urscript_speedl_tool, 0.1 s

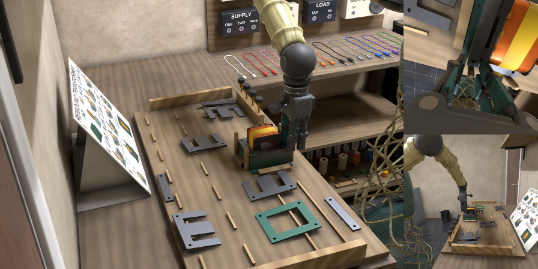R 215 644 1041, -1 100 0, -28 0 96, 26. Camera 728, -3 51 86, 100 5 0

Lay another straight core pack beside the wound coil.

speedl(in_tool([0.002, 0.000, -0.120, 0.00, 0.00, 0.00]), a=5)
rq_move(195)
